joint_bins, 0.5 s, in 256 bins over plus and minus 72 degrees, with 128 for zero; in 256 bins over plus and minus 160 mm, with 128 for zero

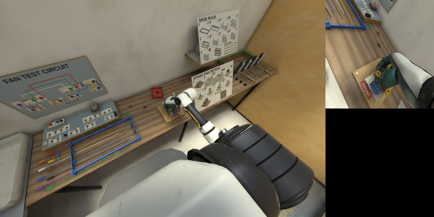R joints -2 28 108 42 -70 -23, 422 -302 897, -1 -1 -100, 86 52 -1, 20, tips 14 30 124, 23 65 125, 6 65 124, -9 41 57, -22 41 51. Torso joints 459. Base. Head -29 55. Camera 53 -38 1553, 50 -28 -82, -49 -87 0

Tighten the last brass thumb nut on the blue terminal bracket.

165 121 85 154 68 25 62 129 126 128 128 129 128 128 129 129 128 127 134 128 127 132 128 128 128 128 128 128
